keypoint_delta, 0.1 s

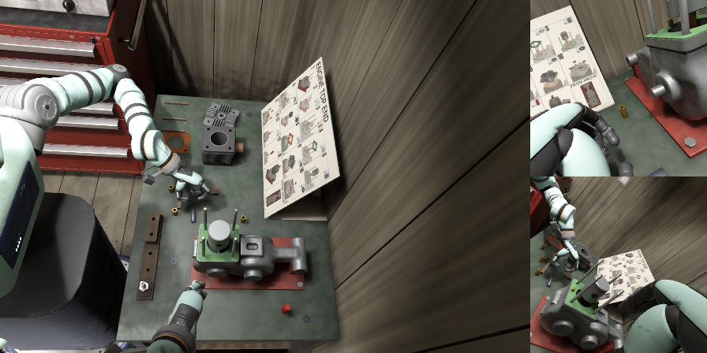R -40 716 147, 7 98 20, 35 -21 91, 49, tips 12 -3 105, 13 82 105, 6 37 62. L -76 948 481, 10 90 -42, -99 7 -11, 12, tips 14 -21 90, 15 -56 90, 5 -36 61. Base. Camera 1797, 11 85 52, 99 -13 0

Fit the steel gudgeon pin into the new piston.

R500500500502499504498501496t500500500i500500500m500500501 L484535514498497492506496494t500502501i500497501m500500501 B500500500
